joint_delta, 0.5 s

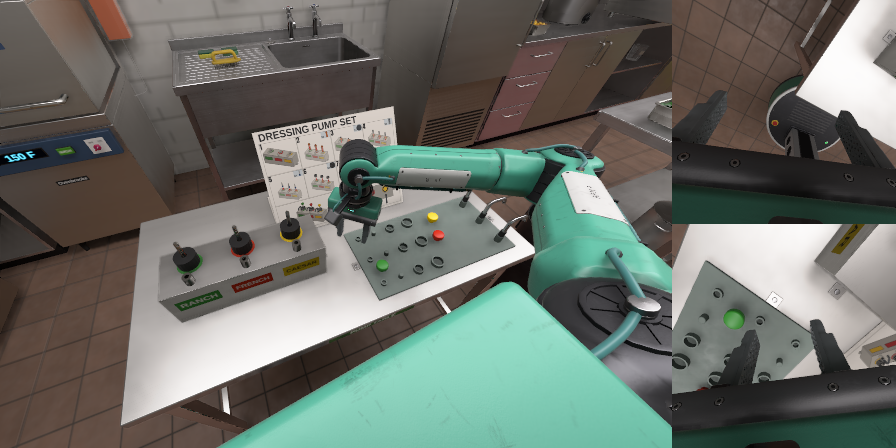R joints 67 58 -75 122 -103 92 109, 479 -264 137, 0 0 -100, 74 67 0, 52. L joints 95 78 -84 122 97 -98 60, 449 392 276, 0 0 -100, 26 -97 0, 110. Torso joints 667. Base. Head -27 48. Camera 125 -35 648, 59 -30 -75, -46 -89 0

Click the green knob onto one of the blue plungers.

R415615461531432386263500 L500499500499499500499500 B500500500 E501500
